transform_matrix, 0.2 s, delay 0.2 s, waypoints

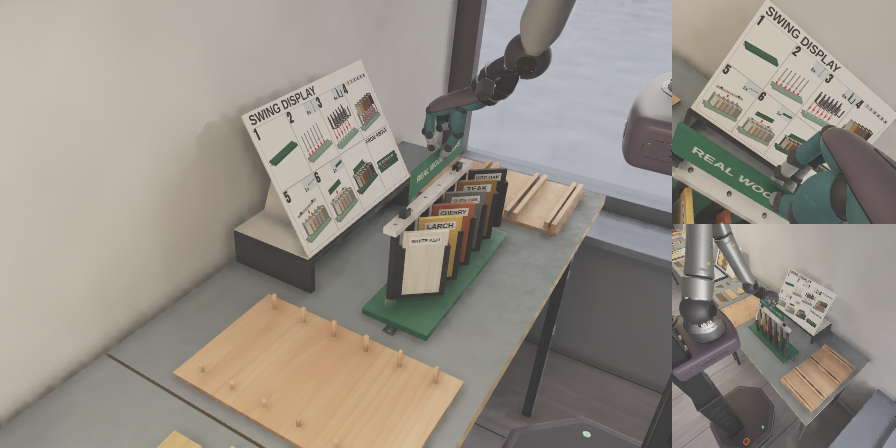R 454 126 276, 7 2 -100, 100 1 7, 0, tips 14 39 124, 23 53 126, 6 53 125, -10 43 56, -22 42 51. Base. Camera 31 1121 773, 47 -71 -53, -83 -56 1
matrix: -0.016 0.998 0.069 0.454 1.000 0.015 0.022 0.126 0.021 0.069 -0.997 0.276; gripper: 0.000; thumb: 0.014 0.039 0.124; index: 0.023 0.053 0.126; middle: 0.006 0.053 0.125; ring: -0.010 0.043 0.056; little: -0.022 0.042 0.051
base: 0.000 0.000 0.000

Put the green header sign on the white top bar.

matrix: -0.029 0.997 0.073 0.456 0.999 0.027 0.027 0.131 0.024 0.073 -0.997 0.266; thumb: 0.018 0.061 0.115; index: 0.020 0.041 0.121; middle: 0.005 0.043 0.120; ring: -0.010 0.044 0.055; little: -0.021 0.042 0.051
